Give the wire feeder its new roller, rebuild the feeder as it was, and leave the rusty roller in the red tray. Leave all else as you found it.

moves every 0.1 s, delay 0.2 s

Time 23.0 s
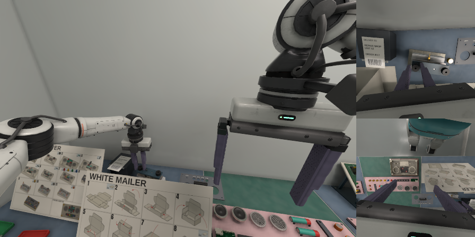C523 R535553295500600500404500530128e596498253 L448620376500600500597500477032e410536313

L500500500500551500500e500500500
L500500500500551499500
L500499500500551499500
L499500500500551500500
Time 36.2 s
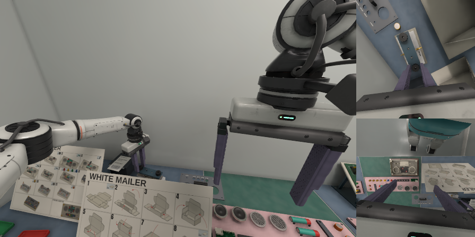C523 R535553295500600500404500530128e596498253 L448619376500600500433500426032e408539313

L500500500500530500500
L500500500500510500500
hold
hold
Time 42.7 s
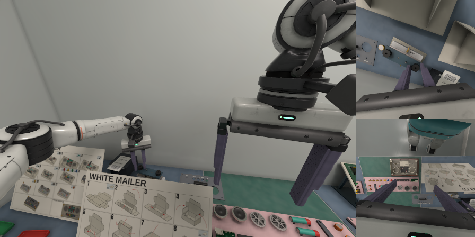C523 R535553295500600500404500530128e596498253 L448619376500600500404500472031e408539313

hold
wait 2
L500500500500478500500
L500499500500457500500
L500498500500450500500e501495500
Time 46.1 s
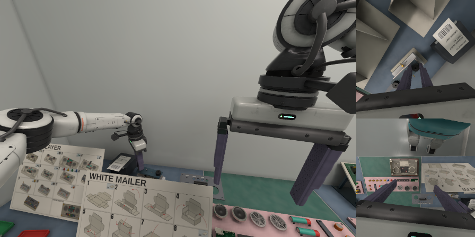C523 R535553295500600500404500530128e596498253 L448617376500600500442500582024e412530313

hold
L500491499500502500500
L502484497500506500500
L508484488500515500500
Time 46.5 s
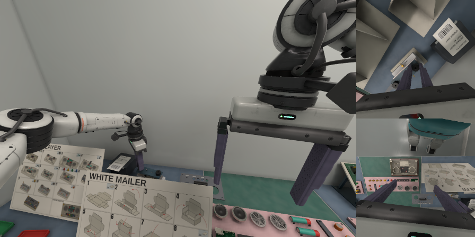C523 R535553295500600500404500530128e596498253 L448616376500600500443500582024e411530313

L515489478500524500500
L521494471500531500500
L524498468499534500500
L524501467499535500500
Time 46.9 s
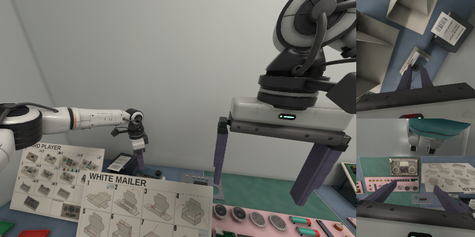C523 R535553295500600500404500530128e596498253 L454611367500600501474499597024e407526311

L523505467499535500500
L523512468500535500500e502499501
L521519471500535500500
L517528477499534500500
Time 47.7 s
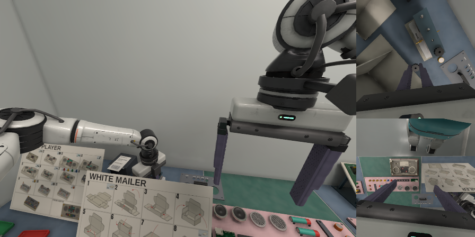C523 R535553295500600500404500530128e596498253 L470628345500600500573500568024e409532313

L500534500500525500500
L500525501501514499500e506509503
L499515501501504499514e502505501
L500505500e502503501
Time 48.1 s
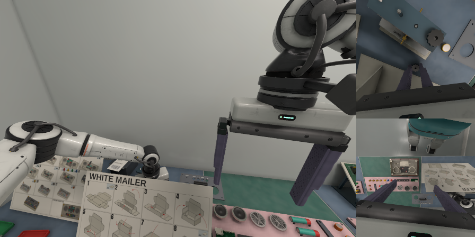C523 R535553295500600500404500530128e596498253 L471643344500600500593500537024e413539315

hold
L500501500
hold
hold
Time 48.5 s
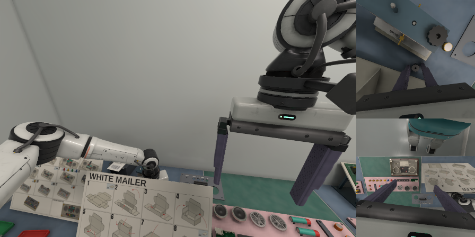C523 R535553295500600500404500530128e596498253 L471645345500600500593500537038e413539315

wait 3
L500490500500501500500
L500479500500504500497
L500470501500516500500
L500466501500528501500
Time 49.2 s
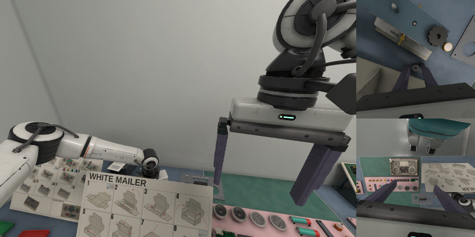C523 R535553295500600500404500530128e596498253 L471642345500600500593500536038e411537314

L501464502500534501500
L500465503499536500500
L500465505499536500500
L501465508500535500500e499487497
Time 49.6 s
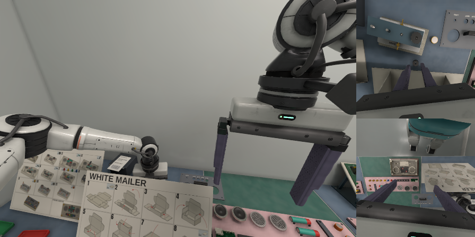C523 R535553295500600500404500530128e596498253 L471626345500600501600500494035e408531312

L502467512500535500500e503488499
L502470517500536500500e507491501
L502479524500536500500
L503487530500535500500
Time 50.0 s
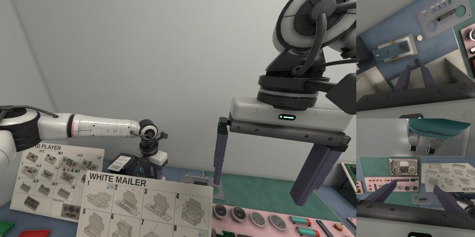C523 R535553295500600500404500530128e596498253 L471612350500600500582500443035e409527312

L503496533500535501500
L503503532500534501500
L502509522500528500500
L501512511501520500500
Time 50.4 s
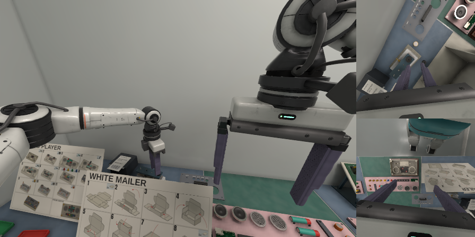C523 R535553295500600500404500530128e596498253 L472607363500600499541500409035e418529315

L500509504501511500500
hold
hold
L500500500
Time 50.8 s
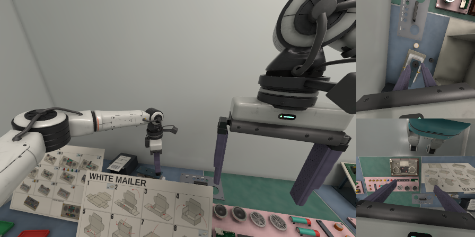C523 R535553295500600500404500529128e596498253 L473611367500600499517499401035e420532316

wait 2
L500510500
L501520500
L501522500
L500517500500500500465
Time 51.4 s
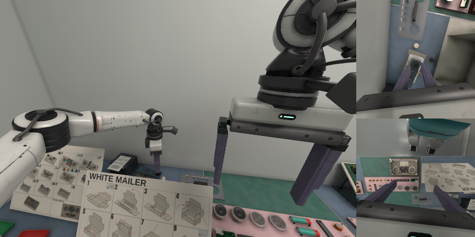C523 R535553295500600500404500530128e596498253 L473614367500600500517500401035e420534317

L500509500
hold
L500500500
hold
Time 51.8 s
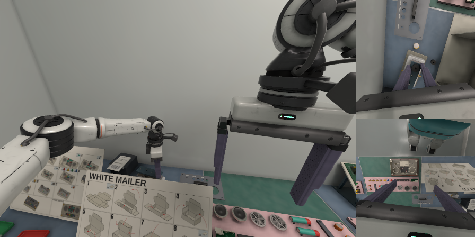C523 R535553295500600500404500530128e596498253 L473619367500600500517500401035e420536317

hold
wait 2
L500500500501479500500
L500500500501458500500e500493499
L500500500500451500500
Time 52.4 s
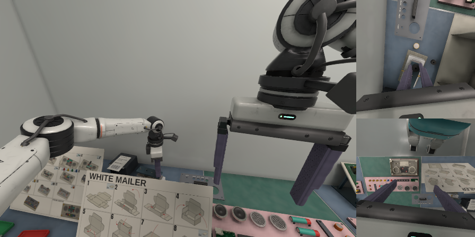C523 R535553295500600500404500530128e596498253 L473619367500600500521500402024e420536317

L500500500500450500500
L500500500500450500500
L500500500500451500500
L500500500500451500500
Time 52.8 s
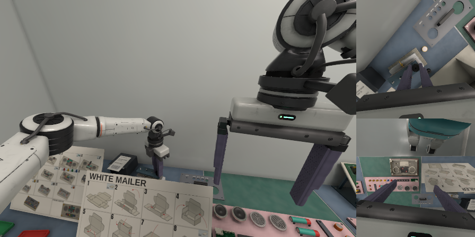C523 R535553295500600500404500530128e596498253 L473620368500600500582500443024e421534317

L500500499500451500500
L500500499500451500500e502495500
L501500499500451500500
L501500499500451500500
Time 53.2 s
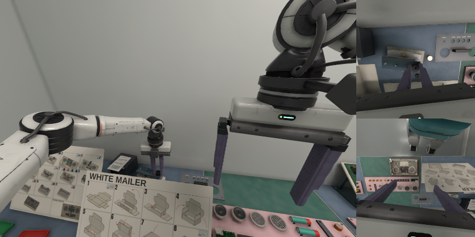C523 R535553295500600500404500530128e596498253 L473620368500600500599500514024e421532317

L501500499500451500500
L501500500500451500500e503493499
L501500500500451500500
L501500500500451500500
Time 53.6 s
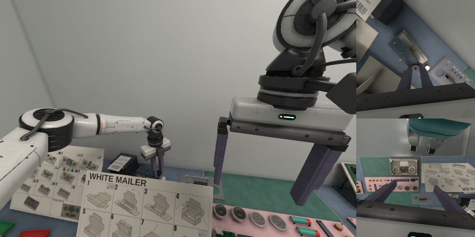C523 R535553295500600500404500530128e596498253 L473619367500600500563500578024e422530316

L501500500500451500500
L501500500500451500500
L501500500500454500510
L501500500500471500508
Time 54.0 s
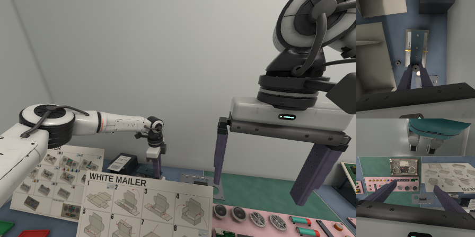C523 R535553295500600500404500530128e596498253 L473619367500600500493500600024e423528316

L501500500500494500500
L501500500500521500500
L501500501500543500500
L499500501500552500500
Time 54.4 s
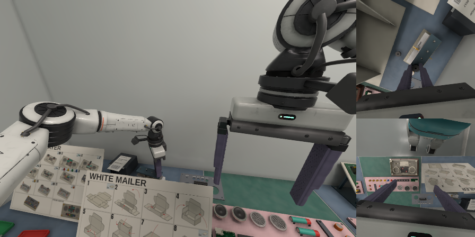C523 R535553295500600500404500530128e596498253 L473619367500600500465500594033e423528316

L499500500500553500500e498502500
L500500500501553500500
L500500500501553500500
L500501500500553500500
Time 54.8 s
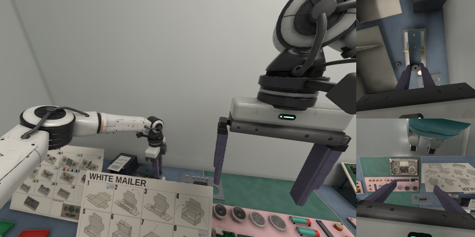C523 R535553295500600500404500529128e596498253 L473620367500600500541500591032e422530316

L500500500500553500500
L500500500500553500500
L500500500500553500500
L500500500500552500500
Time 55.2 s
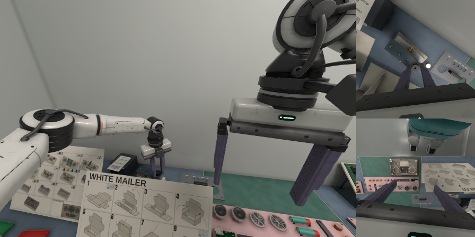C523 R535553295500600500404500530128e596498253 L473620367500600500594500533032e421532317

L500500501500553500500e499500499
L500500500500553500500
L500500500500553500500
L500500500500553500500
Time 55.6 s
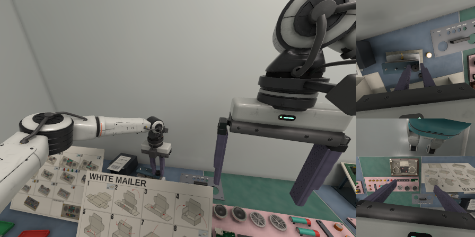C523 R535553295500600500404500530128e596498253 L473620367500600500589500454032e421533317

L500500500500553500500
L500500500500553500500
L500500500500553500500
L500500500500553500500
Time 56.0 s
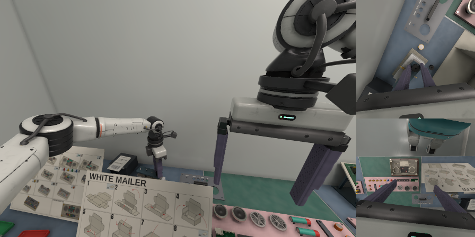C523 R535553295500600500404500530128e596498253 L473620367500600500528500404032e420536317

L500500500500553500500e500500500
L500500500500553500500
L500500500500553500500
L499501499500553500500
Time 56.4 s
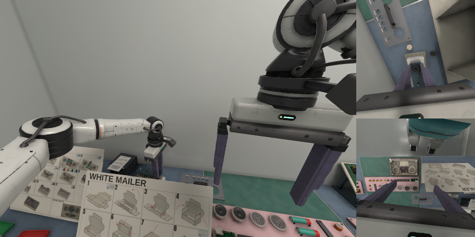C523 R535553295500600500404500530128e596498253 L473619368500600500450500413032e420536317

L500500500500553500500
L500500500500553501500
L500500500500553501500
L500500500500553500500e500500500
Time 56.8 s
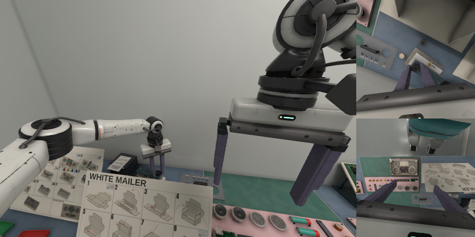C523 R535553295500600500404500530128e596498253 L473620367500600500403500477032e419538317

L500500500500549500468
L500500500500530500500
L500500500500510500500
hold
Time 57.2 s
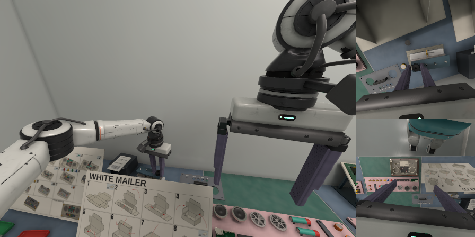C523 R535553295500600500404500530128e596498253 L473620367500600500413500548028e419539317

hold
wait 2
L500500500500478500500
L500500500500455500500
L500500500500448500500
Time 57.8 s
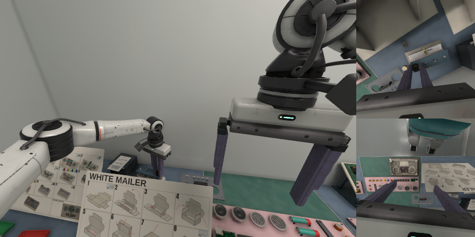C523 R535553295500600500404500530128e596498253 L473620367500600500412500547023e419539317

L501500500500447500500e502495500
L501500500500447500500
L501500500500447500500
L501500500500447500500
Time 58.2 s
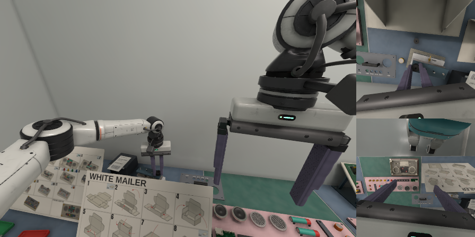C523 R535553295500600500404500530128e596498253 L473620367500600500404500470023e420537317

L501500500500447500500
L501500500500447500500
L501500500500448500500e502495500
L501500500500448500500
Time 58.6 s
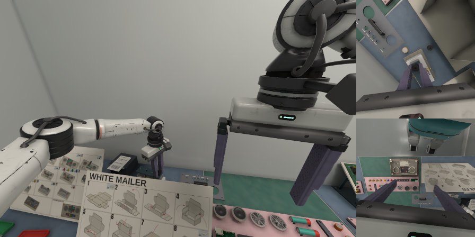C523 R535553295500600500404500530128e596498253 L473620367500600500455500410023e420537317

L501500500500447500500
L501500500500447500500
L501500500500447500500
L501500500500447500500e503494500
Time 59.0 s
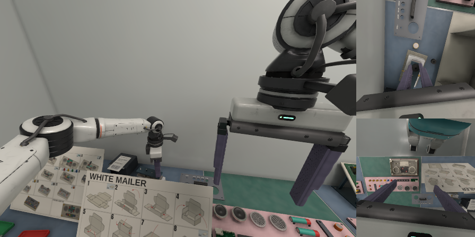C523 R535553295500600500404500530128e596498253 L473620367500600500534500406023e420535317

L501500500500447499500
L501500500500447499500
L501500500500447500500
L501500500500447500500
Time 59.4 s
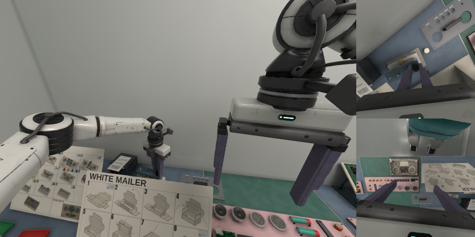C523 R535553295500600500404500530128e596498253 L473619367500600500591500459023e421533317

L501500500500447500500
L501500500500447500500e502493499
L500500500501447500500
L500500500500448500500
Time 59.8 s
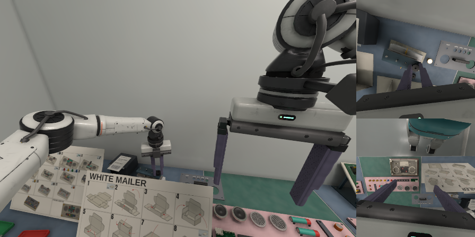C523 R535553295500600500404500530128e596498253 L473619367500600500592500538023e422531317

L500500500500448500500
L500500500500447500500
L500500500500447500500
L500500500500447500500
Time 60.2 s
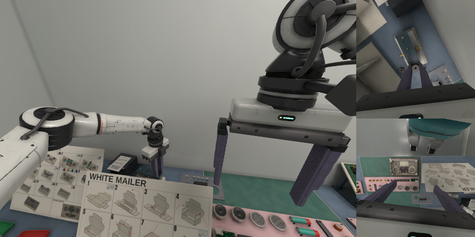C523 R535553295500600500404500530128e596498253 L473620367500600500537500593023e422530316

L500500500500451500510e505491499
L500500500500469500509
L500500500500493500500
L500500500500521500500
